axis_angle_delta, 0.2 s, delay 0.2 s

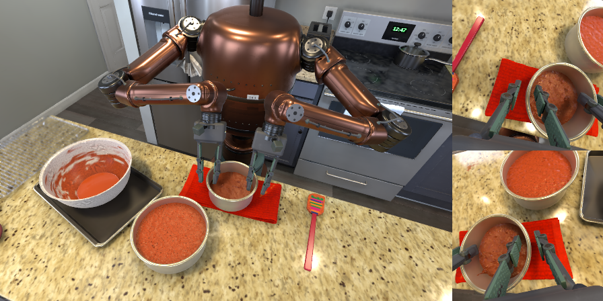R 532 -5 79, 49 12 -86, 15 -99 -5, 34. L 517 156 78, 43 -4 -90, 1 -100 5, 34. Camera 1029 175 712, -70 -18 -70, -28 96 4

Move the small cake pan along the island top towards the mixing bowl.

right position: 0.0 0.0 0.1; rotation: 0.99 -0.15 -0.06 0.4; gripper: 0.0
left position: 0.0 0.0 0.0; gripper: 0.0
